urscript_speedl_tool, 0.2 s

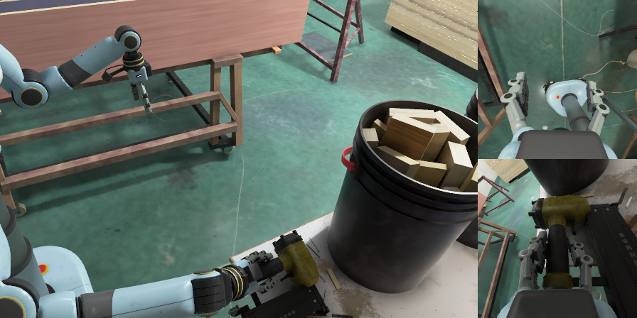R 146 803 534, 61 53 60, 45 39 -80, 35. L -235 811 1146, 18 98 -9, 40 -16 -91, 97. Camera 1645, 7 66 75, 100 -10 0

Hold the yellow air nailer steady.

speedl(in_tool([0.081, -0.030, -0.054, 0.17, 0.09, 0.63]), a=5) # right
rq_move(254) # right
speedl(in_tool([0.047, 0.079, 0.008, -0.30, 0.24, 0.18]), a=5) # left
rq_move(30) # left
